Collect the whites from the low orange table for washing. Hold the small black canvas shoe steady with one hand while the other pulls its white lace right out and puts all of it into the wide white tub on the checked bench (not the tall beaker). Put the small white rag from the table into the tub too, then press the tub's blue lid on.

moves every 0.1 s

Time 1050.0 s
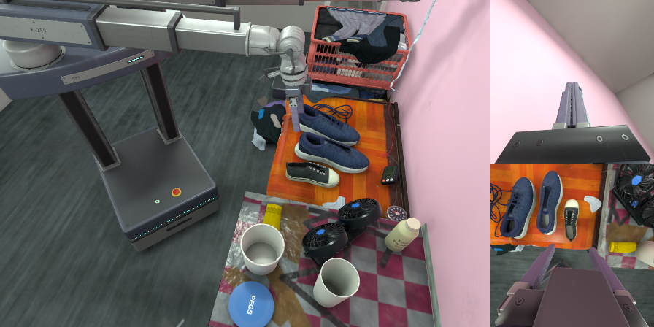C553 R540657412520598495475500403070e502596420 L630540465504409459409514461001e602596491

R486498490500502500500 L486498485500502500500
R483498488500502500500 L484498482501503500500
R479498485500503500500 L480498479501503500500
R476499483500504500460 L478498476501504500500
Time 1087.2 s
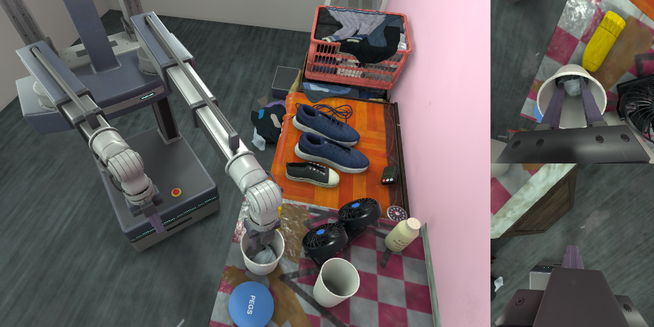C553 R440693342511598482415500447000e416632371 L510695332500600500593500537029e497632354

R499475500e500478500 L500475500e500478499
R499470500e499475501 L500469501e500475500
R499468501e498475502 L499468501e500475500
R500469500e499476502 L499468501e500476500
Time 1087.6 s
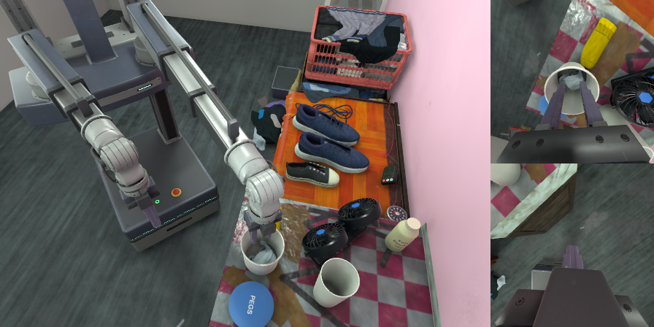C553 R440683342512598481415500447000e415623372 L510685332500600500593500537029e497623354

R500472500e501476499 L500472500e500476499
R500480500e502480497 L500479500e501480499
hold
hold
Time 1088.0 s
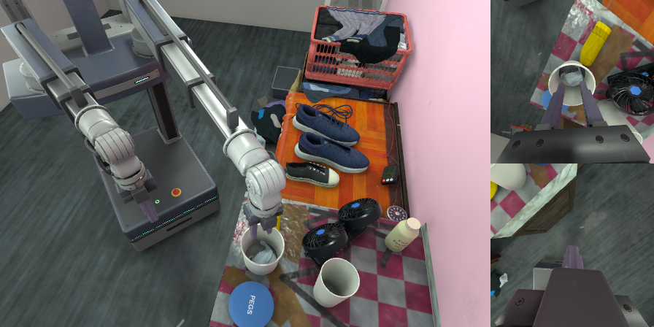C553 R440677342511598482415500447000e416615371 L510678332500600500593500537029e497615354

hold
hold
hold
R505499494501501500500 L501499497500500500470
R512499487501502500500 L503499493
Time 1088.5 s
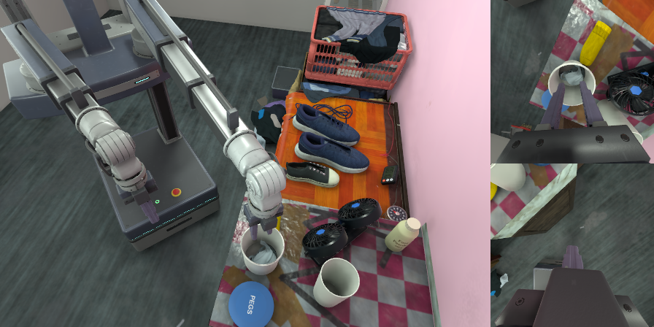C553 R441677340511598483415501448000e416616371 L510678331500600500593500537029e498616353

R523500474502503500500 L506499485498500501500
R532500464503504499500 L508499480
R539500455504505499500 L509499475497501501500
R542500452504505499500 L510499474497501501500
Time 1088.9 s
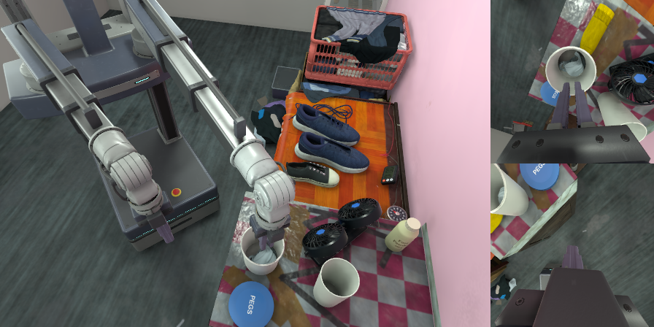C553 R454677325511598486412503453000e428616356 L513678323499600497593502536005e501616348

R543500452504505499500 L510498474497501502500
R543499452504505499500 L511498473497501502500
R543499451503505499500 L510498472496501501500
R542499452503505499500 L510498473496501501500
